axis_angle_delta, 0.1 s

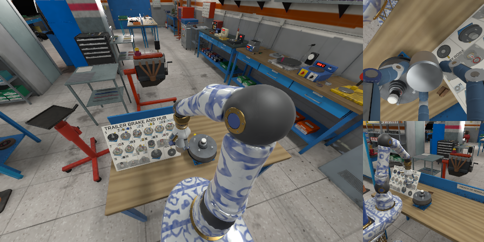R 388 33 1044, 0 1 -100, 96 27 0, 56, tips 0 -35 146, 33 19 146, -30 18 146. Base. Head -15 46. Camera 18 131 1616, 67 -18 -72, -26 -97 0

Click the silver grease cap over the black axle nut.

position: 0.9 -5.4 0.9; rotation: -1.00 -0.06 0.07 0.5; gripper: 4.1; thumb: 0.0 1.6 -0.5; index: -2.0 -1.2 -0.8; middle: 1.8 -1.2 -0.8
base: 0.0 0.0 0.0
